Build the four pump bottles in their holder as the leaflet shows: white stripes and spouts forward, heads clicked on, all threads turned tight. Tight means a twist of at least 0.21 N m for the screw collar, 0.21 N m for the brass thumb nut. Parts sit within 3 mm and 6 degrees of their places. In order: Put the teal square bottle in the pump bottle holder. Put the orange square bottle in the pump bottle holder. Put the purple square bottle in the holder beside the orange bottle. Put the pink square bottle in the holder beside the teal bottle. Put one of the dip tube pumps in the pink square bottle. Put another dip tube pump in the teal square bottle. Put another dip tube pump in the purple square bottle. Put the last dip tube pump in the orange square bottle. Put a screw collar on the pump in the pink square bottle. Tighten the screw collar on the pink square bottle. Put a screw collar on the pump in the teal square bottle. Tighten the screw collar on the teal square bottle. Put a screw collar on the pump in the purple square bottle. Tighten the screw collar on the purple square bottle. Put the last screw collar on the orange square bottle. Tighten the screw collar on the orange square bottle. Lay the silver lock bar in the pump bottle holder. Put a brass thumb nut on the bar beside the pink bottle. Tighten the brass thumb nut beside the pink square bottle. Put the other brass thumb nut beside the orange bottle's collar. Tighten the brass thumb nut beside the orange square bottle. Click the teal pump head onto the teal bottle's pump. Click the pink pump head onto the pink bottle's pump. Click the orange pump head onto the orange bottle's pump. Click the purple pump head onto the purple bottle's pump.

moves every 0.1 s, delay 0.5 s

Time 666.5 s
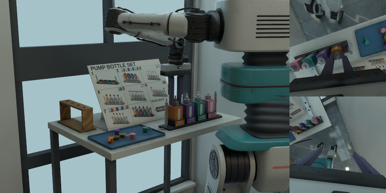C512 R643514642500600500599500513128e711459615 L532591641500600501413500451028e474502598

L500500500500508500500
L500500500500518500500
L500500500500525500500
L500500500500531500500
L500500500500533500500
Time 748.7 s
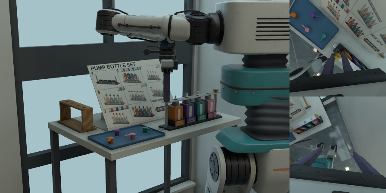C512 R643514642500600500599500513128e711460615 L522585632500600500510500599027e468503582

L500500500500556500500
L500500500500557500500e501497501
L500500500500557500500
L500500500500556500500
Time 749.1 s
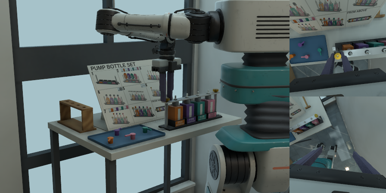C512 R643514643500600500599500513128e711459615 L522585633500600500581500558027e468503582

L500500500500556500500
L500500500500557500500e500498500
L500500500500557500500
L500500500500556500500
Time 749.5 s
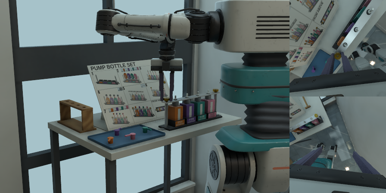C512 R643514642500600500599500513128e711460615 L522585633500600500597500476027e468503583

L500500500500556500500
L500500500500557500500e500497500
L500500500500557500500
L500500500500556500500
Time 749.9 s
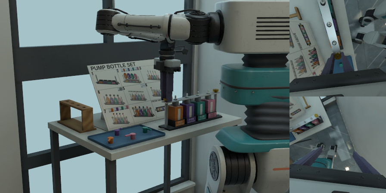C512 R643514642500600500599500513128e711460615 L522585632500600500546500411027e468503583

L500500500500556500500
L500500500500557500500e500498500
L500500500500557500500
L500500500500556500500
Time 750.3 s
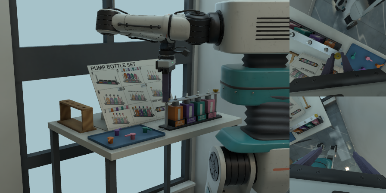C512 R643514642500600500599500513128e711460615 L522585632500600500462500407027e468502583

L500500500500554500500
L500500500500545500500e500497500
L500500500500532500510
L500500500500517500508
